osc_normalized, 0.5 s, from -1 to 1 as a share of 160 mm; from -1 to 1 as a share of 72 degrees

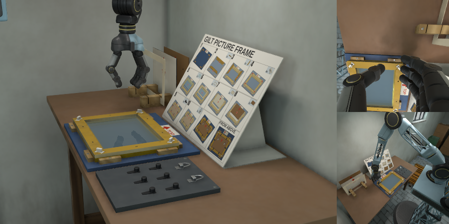R 603 185 133, -2 0 -100, 100 -9 -2, 40, tips 0 -33 176, 30 28 178, 0 30 178, -30 30 178. Base. Camera 26 -1308 538, 42 85 -31, 90 -45 0

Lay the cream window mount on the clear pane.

[0.413, 0.669, 0.296, -0.002, -0.040, -0.001, 0.78, 0.000, 0.053, -0.012, 0.000, -0.035, -0.006, 0.000, -0.042, 0.000, 0.000, -0.040, -0.006, 0.000, 0.000, 0.000]
